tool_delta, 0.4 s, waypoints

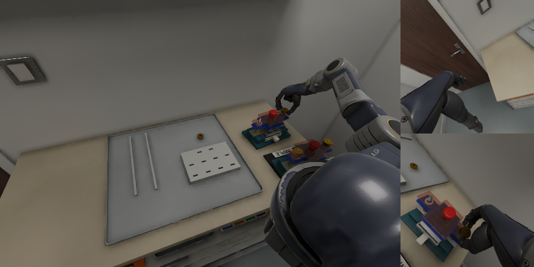R 361 471 634, -1 100 0, -63 -1 78, 28, tips 15 25 125, 24 68 125, 7 68 126, -10 40 66, -21 39 59. L -562 253 -60, 0 100 0, 56 0 -83, 96, tips 15 12 123, 21 -106 124, 4 -106 125, -13 -107 122, -28 -104 102. Base. Head -34 44. Camera 600, 0 70 72, 100 0 0

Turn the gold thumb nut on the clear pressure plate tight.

R499498500500499513480t501514496i499494498m500492497r500500498l500500498 L500501500500500500500 B500500500
